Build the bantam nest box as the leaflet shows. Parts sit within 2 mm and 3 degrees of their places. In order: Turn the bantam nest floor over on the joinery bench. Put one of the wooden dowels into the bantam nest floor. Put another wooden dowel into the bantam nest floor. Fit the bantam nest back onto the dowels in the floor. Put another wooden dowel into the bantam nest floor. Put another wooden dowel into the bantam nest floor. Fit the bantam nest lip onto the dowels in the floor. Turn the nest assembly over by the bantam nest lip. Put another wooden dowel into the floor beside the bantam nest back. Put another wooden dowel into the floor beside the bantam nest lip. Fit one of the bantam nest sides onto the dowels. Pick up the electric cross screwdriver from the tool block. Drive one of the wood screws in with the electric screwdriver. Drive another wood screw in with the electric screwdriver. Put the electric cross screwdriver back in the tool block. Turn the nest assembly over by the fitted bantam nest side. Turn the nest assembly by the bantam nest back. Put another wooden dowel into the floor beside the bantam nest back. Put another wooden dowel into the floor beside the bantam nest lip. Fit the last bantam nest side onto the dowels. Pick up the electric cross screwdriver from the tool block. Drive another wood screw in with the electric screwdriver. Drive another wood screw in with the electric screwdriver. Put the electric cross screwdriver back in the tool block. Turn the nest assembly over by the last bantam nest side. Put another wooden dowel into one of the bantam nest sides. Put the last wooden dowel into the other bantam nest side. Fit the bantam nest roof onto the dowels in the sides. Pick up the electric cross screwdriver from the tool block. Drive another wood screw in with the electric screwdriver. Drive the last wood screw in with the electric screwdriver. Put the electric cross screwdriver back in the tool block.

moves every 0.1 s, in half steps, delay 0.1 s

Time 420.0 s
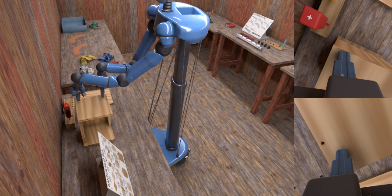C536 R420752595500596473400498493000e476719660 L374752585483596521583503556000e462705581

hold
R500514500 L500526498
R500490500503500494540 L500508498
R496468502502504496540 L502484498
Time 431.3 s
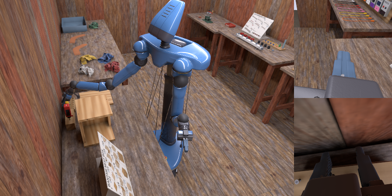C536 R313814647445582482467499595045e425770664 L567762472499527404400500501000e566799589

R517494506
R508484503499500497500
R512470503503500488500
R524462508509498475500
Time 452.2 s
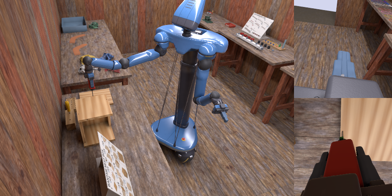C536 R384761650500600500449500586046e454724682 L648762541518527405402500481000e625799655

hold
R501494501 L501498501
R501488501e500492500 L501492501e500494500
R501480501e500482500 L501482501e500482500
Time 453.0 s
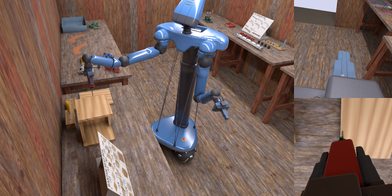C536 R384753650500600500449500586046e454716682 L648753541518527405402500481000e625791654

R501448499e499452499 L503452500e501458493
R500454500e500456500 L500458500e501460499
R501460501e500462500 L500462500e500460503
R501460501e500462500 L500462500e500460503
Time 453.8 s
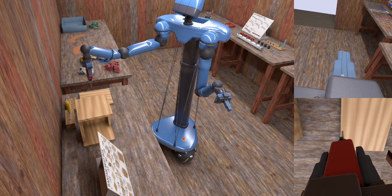C536 R384734649500600500449500586046e454697682 L648734541518527405402500481000e625773654

R503458500e500460500 L501462501e499460501
R501456501e500460500 L500460500e500460500
R501456501e500458500 L500458500e500460500
R501456501e500458500 L501458501e500460500
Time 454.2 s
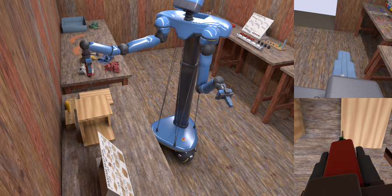C536 R384726649500600500449500586046e454691682 L648727541518527405402500481000e625766654

R500458500e500458500 L501460501e499460501
R500456500e500458500 L501460501e500460500
R501456501e500460500 L501462501e499460501
R501464501e500464500 L503466500e499460507
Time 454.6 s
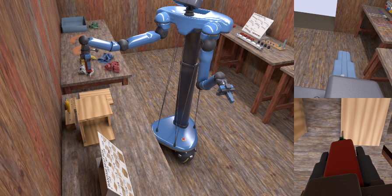C536 R384716649500600500449500586046e454679682 L648716541518527405402500481000e625755654

R501476501e501472501 L503478500e497466511
R503486500 L500488500e499482507
hold
hold
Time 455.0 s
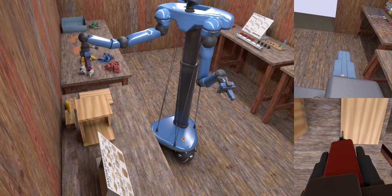C536 R384713650500600500449500586046e454676682 L648713541518527405402500481000e625750655

hold
hold
R503494497
R512490481500502500500
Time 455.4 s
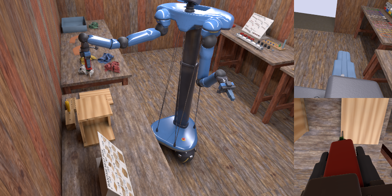C536 R384713649500600500449500586046e454676682 L648713541518527405402500481000e625750655

R524486460501504499500
R534484441501504499500 L503500500
R543480428501506499500
R550478418501506499500
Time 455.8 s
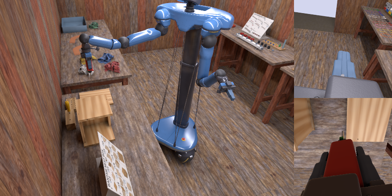C536 R390711639501600501452499588046e456674677 L648713541518527405402500481000e625750655

R557476411501508499500
R563474408500508497500
R568472408499508499500
R571474410499508501500
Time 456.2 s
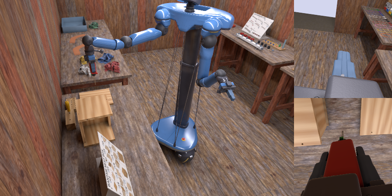C536 R403706619503600502457499590046e462668666 L648713541518527405402500481000e625750655

R570478412499508501500
R566484419499508501500
R562490429499508501500
R554496441499506501500
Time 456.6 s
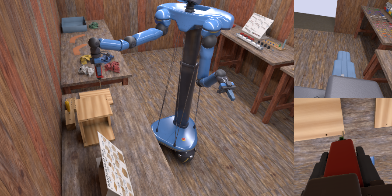C536 R418703600501600501463499593046e471664656 L648713541518527405402500481000e625750655

R545498452499504501500
R533500465499504501500
R525502474
R514500485499500501500
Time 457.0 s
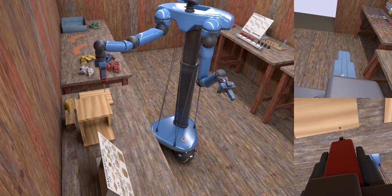C536 R427703589500600500466500594046e477661649 L648713541518527405402500481000e625750655

hold
hold
hold
hold
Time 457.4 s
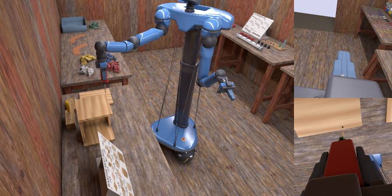C536 R428704589500600500466500594046e478662649 L648713541518527405402500481000e625750655

hold
R502496504 L501500501
hold
hold
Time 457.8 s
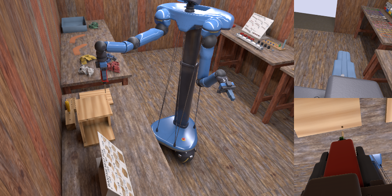C536 R428704589500600500466500594046e478664649 L648713541518527405402500481000e625750655

hold
R488504522501502499500
R473514540503504497500
R462524555504504493500
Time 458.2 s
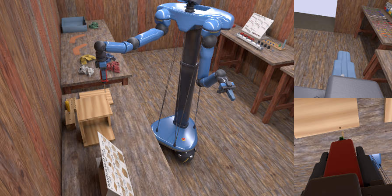C536 R425706593501600501467499595046e476666651 L649714541518527405402500481000e625750655

R455528568504504493500
R448532581504504493500
R442538591506504494500
R439538596506506494500
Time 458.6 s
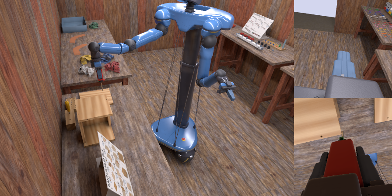C536 R413713610506600505470498595046e468672660 L648713541518527405402500481000e625750655

R440540601503506494500
R443540603501506496500
R443540606501506499500
R448538608501504499500
